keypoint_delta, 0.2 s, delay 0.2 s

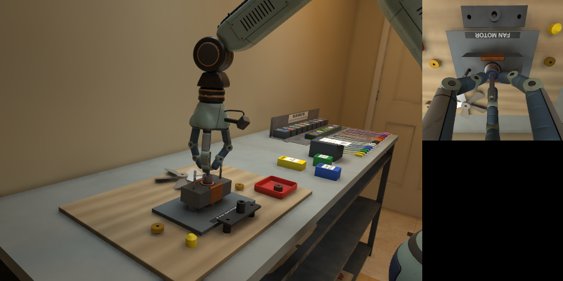R 7 228 700, 1 100 0, -93 1 -37, 20, tips 0 -18 146, 16 10 146, -15 9 147. Base. Camera 353, 2 24 97, 100 -7 0

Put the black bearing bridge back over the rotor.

R504447497511499505489499496t500494500i505503500m494503500 B500500500
